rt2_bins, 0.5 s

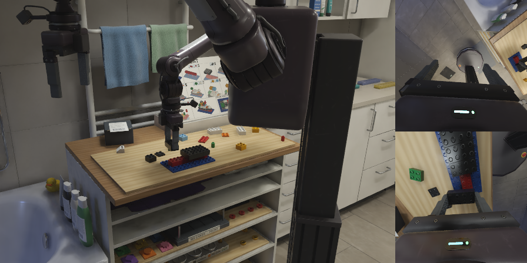R 385 -289 100, 0 0 -100, -61 79 0, 62. L 470 208 424, 0 0 -100, 0 -100 0, 110. Base. Camera 29 937 618, 19 -92 -35, -98 -21 1

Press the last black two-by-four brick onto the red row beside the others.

0 104 126 119 127 128 156 133 128 128 128 128 128 128 0 128 128 128
